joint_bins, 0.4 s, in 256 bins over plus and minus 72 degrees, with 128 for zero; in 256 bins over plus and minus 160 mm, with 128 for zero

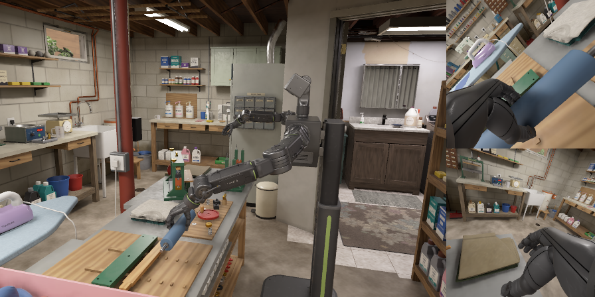R joints 113 82 -112 90 -107 46 -114, 575 -503 312, 36 30 -88, 74 -67 7, 64, tips 13 1 104, 18 77 106, 3 78 106, -10 78 102, -23 77 91. L joints 54 82 -73 64 112 -37 -30, 486 616 125, 0 0 -100, -100 0 0, 41, tips 12 -13 104, 17 -66 105, 3 -66 105, -11 -67 103, -23 -64 92. Torso joints 770. Base. Camera 65 1655 667, 23 -95 -20, -97 -24 2

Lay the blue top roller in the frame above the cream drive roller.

128 128 128 128 128 128 128 202 128 128 128 128 128 128 128 128 128 128 128 128 128 128 128 128 128 128 128 128 128 128 84 128 128 128 128 128 128 128 128 128 128 128 128 128 128 128 128 115 38 128
